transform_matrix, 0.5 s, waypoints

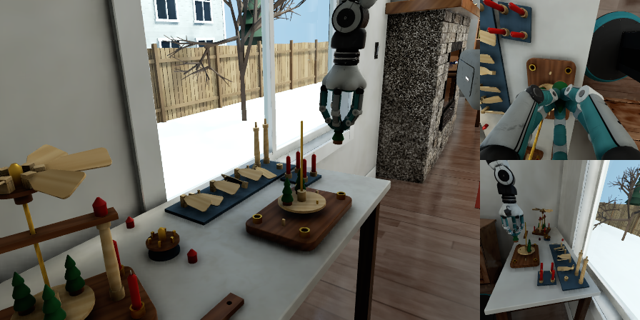R 411 -50 227, 7 -3 -100, -52 85 -6, 9, tips 0 -11 146, 11 -3 146, 8 10 146, -8 11 146, -12 -4 146. Base. Camera 233 820 423, 46 -83 -31, -88 -46 -5
matrix: -0.849 -0.524 0.066 0.411 -0.527 0.850 -0.026 -0.050 -0.043 -0.057 -0.997 0.227; gripper: 0.009; thumb: 0.000 -0.011 0.146; index: 0.011 -0.003 0.146; middle: 0.008 0.010 0.146; ring: -0.008 0.011 0.146; little: -0.012 -0.004 0.146
base: 0.000 0.000 0.000

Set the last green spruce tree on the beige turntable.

matrix: -0.752 -0.647 0.123 0.413 -0.654 0.756 -0.018 0.066 -0.081 -0.094 -0.992 0.213; gripper: 0.000; thumb: 0.000 -0.002 0.140; index: -0.002 0.000 0.137; middle: -0.003 0.000 0.138; ring: 0.001 -0.002 0.137; little: 0.002 0.002 0.138
